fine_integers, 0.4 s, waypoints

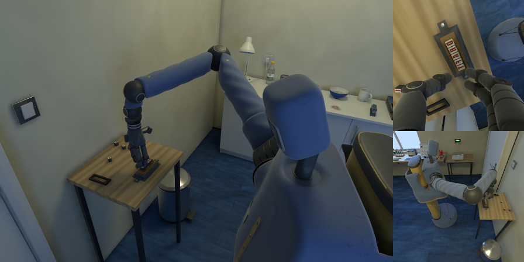R 661 -377 883, -2 8 -100, -75 66 7, 27, tips 0 -26 177, 15 24 178, -15 24 178. Base. Camera 216 491 1658, 16 -83 -54, -98 -21 2
66141,-37663,88300,-12885,28452,1246,2721,0,-2591,17665,1517,2404,17778,-1517,2357,17756,0,0,0

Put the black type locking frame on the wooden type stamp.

68658,-36432,90886,-12400,27530,-494,2711,0,-2587,17677,1517,2420,17772,-1517,2372,17737,3,-4,-3
